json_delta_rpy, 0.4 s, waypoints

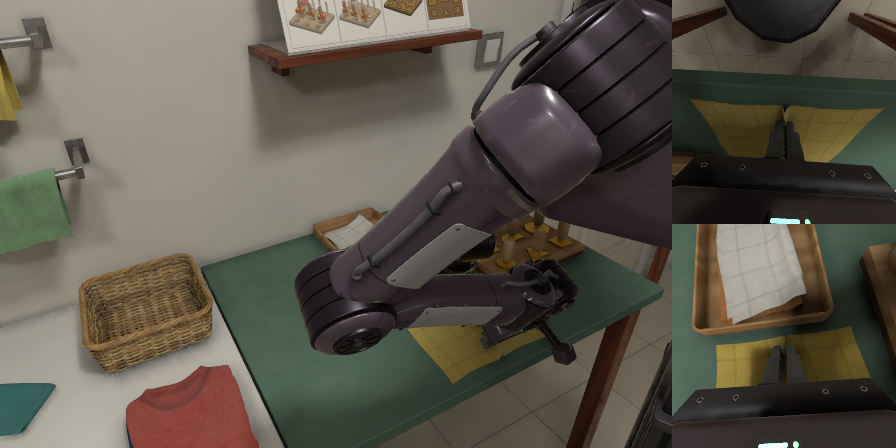R 357 -126 17, 48 -26 -84, -48 -88 0, 6. L 190 -43 16, 39 -22 -90, 48 88 -1, 2. Base. Camera 17 622 648, 53 -68 -51, -80 -59 -4

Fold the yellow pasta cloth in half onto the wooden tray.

{"right": {"position": {"x": 0.2, "y": -1.0, "z": 6.5}, "rotation": {"roll": -0.3, "pitch": 0.2, "yaw": -0.2}, "grip": 0.05}, "left": {"position": {"x": 0.7, "y": 0.4, "z": 6.6}, "rotation": {"roll": 0.2, "pitch": 0.1, "yaw": -0.2}, "grip": 0.00}, "base": {"forward": -0.1, "left": 0.1, "turn_left": 0.0}}
